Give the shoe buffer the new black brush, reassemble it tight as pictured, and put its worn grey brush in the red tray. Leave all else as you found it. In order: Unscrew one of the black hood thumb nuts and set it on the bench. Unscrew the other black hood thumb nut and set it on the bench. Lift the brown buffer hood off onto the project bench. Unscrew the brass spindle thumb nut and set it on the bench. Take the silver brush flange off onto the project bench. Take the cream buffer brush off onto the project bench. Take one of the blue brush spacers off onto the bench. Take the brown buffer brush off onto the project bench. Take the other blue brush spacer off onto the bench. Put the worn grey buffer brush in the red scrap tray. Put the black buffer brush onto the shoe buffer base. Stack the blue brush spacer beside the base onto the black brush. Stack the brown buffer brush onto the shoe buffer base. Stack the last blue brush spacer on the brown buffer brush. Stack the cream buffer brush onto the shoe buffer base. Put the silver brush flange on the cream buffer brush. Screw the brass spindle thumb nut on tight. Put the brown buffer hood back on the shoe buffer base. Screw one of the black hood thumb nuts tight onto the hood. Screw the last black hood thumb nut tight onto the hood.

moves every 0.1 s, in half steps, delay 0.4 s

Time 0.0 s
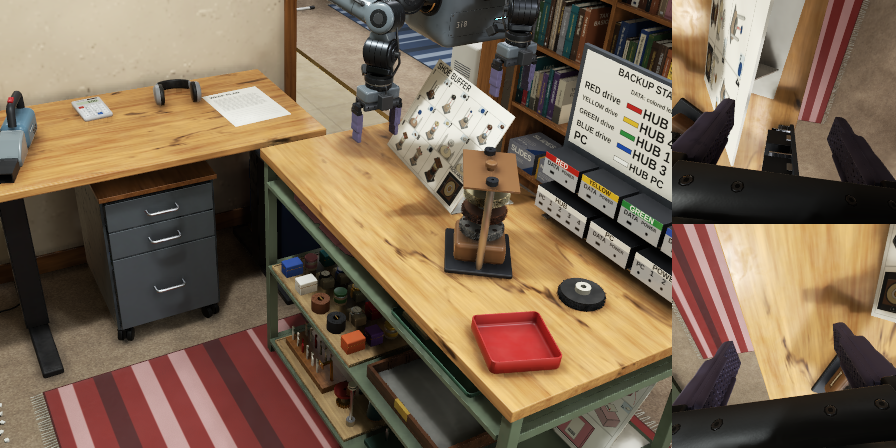C532 R532711690500600500587500549094e477620734 L621697735500600500587500549094e671584777

hold
R500496500 L500496500
R500486500e500486500 L500486500e500486500
R500474500e500472500 L500474500e500472498
R500462498e500462500 L500462498e500462498
R500454500e500458502 L500454500e500458502
R500448500e501454504 L500446500e501454508
R500456500e500458502 L500456500e501458504
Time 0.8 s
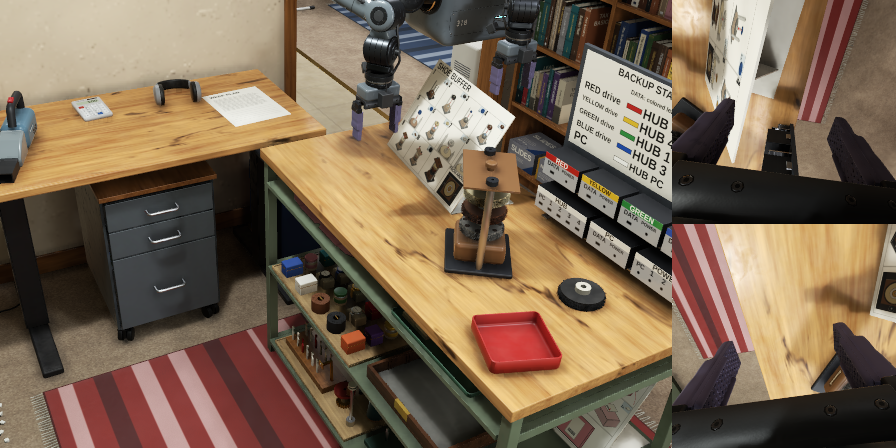C532 R532708690500600500587500549094e477619734 L621695735500600500587500549094e671583777

R500462500e500462500 L500462500e500462498
R500462500e500462498 L500462500e500462498
R500460500e500460500 L500460500e500460500
R500460500e500460500 L500460500e500460500
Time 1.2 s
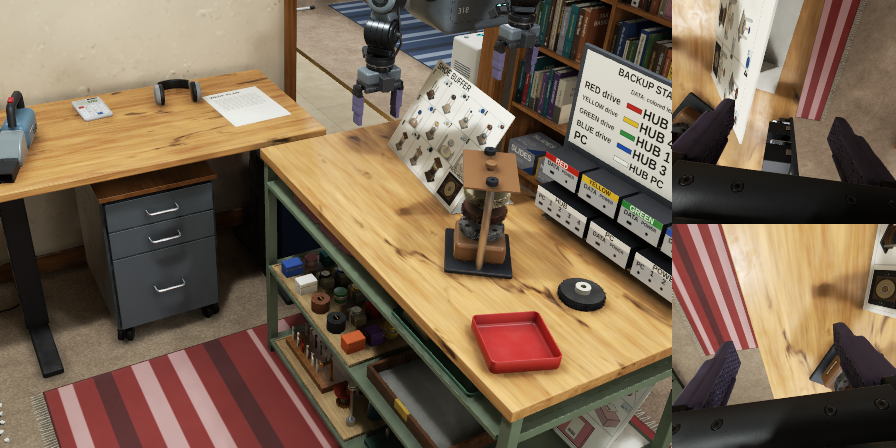C532 R532698690500600500587500549094e477610734 L621684735500600500587500549094e672574778

R500460500e500460500 L500462500e500460500
R500462500e500462500 L500462500e500460498
R500460500e500460500 L500458500e500458500
R500460500e500458500 L500460500e500460500
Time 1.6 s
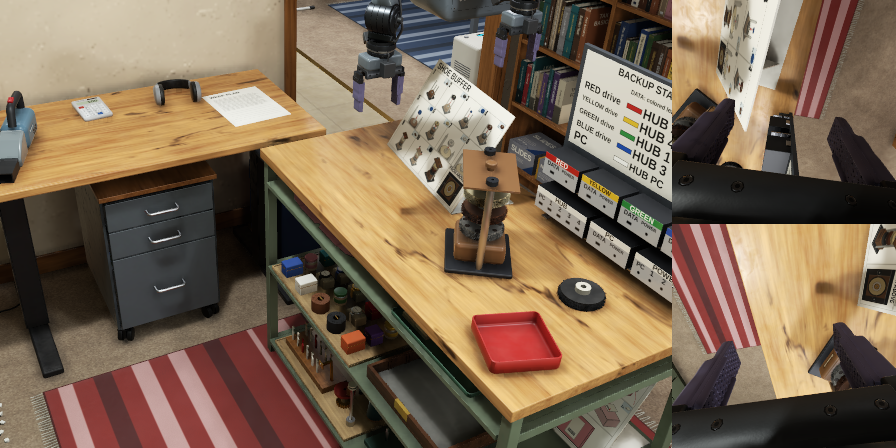C532 R532689690500600500587500549094e477601734 L621676735500600500587500549094e672565778

R500460500e500460500 L500462500e500460500
R500464502e500462498 L500464500e500462498
R500472500e499466496 L500470500e499464494
R500484500e499478496 L500484500e499478494
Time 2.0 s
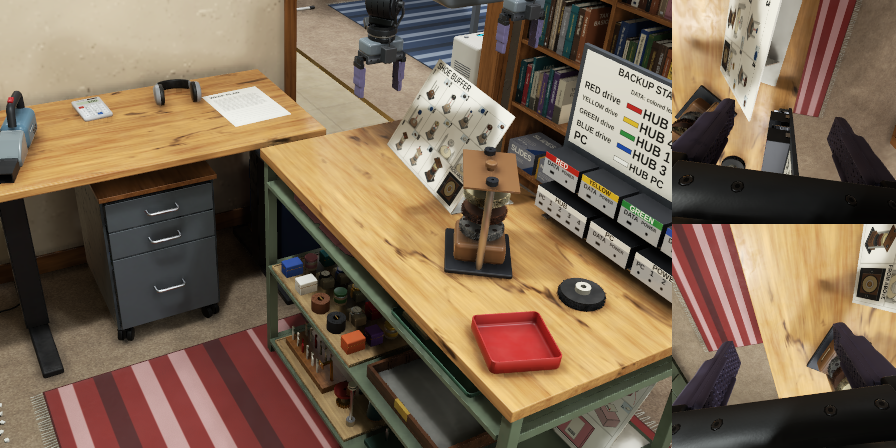C532 R532680690500600500587500549094e477592734 L621666735500600500587500549094e672556778

hold
hold
hold
hold
